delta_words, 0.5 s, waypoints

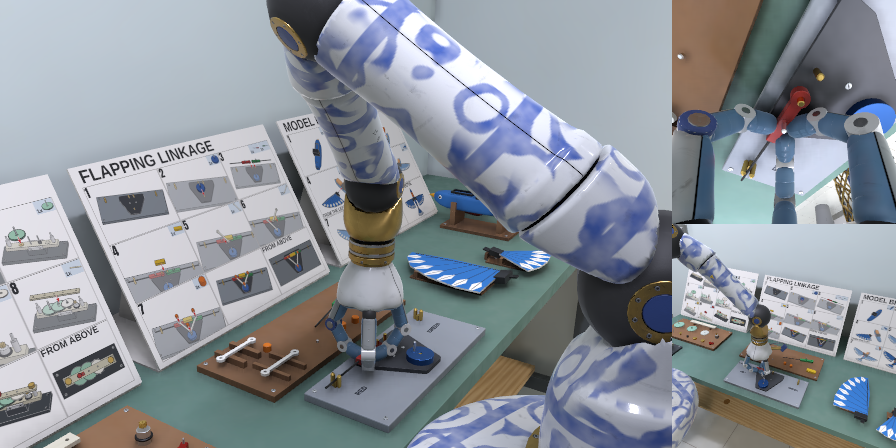R 46 468 812, -1 100 -1, 83 0 -56, 9, tips 0 -16 132, 9 6 131, -9 6 132. Base. Camera 485, 0 32 95, 100 -1 0

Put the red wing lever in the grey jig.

R right 0 tipaway 0 open 5t500497500i503501500m497502500 B500500500
